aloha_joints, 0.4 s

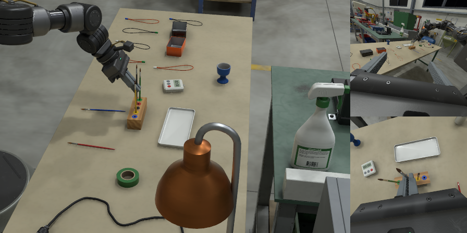R joints 21 103 -33 115 -58 -26 -30, 408 -677 115, 44 -41 -80, -69 -73 0, 4. L joints 58 42 -42 102 -46 33 -115, 531 97 260, -3 -100 -7, -100 3 -2, 110. Torso joints 671. Camera -371 -1872 1020, 50 64 -58, 79 -61 2
[1.010, 0.737, -0.736, 1.788, -0.808, 0.582, -2.010, 1.00, 0.370, 1.803, -0.567, 2.011, -1.005, -0.456, -0.517, 0.03, 0.671]

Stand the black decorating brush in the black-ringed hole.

[1.010, 0.736, -0.736, 1.788, -0.808, 0.583, -2.011, 1.00, 0.369, 1.797, -0.580, 2.004, -0.988, -0.466, -0.527, 0.00, 0.671]
